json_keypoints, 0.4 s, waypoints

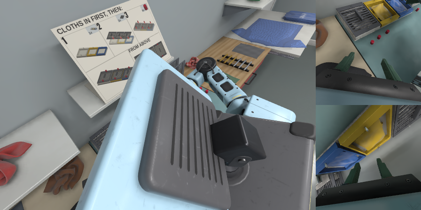R 539 -191 136, 80 -10 -59, 36 87 35, 48. L 425 213 154, 40 -53 -75, -79 -61 1, 79. Base. Camera 130 160 821, 44 -48 -76, -80 -59 -9
{"right": {"points": [442.4, -178.8, 206.5, 526.3, -220.6, 124.2, 551.1, -161.4, 147.8]}, "left": {"points": [377.2, 276.6, 244.2, 386.0, 183.1, 154.6, 464.6, 243.9, 153.8]}, "base": [0.0, 0.0, 0.000]}

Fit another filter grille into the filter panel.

{"right": {"points": [410.1, -277.7, 188.2, 503.2, -327.2, 120.9, 533.1, -281.7, 165.6]}, "left": {"points": [377.4, 276.3, 244.4, 386.1, 182.8, 154.7, 464.7, 243.7, 153.9]}, "base": [-0.1, 0.0, 0.000]}
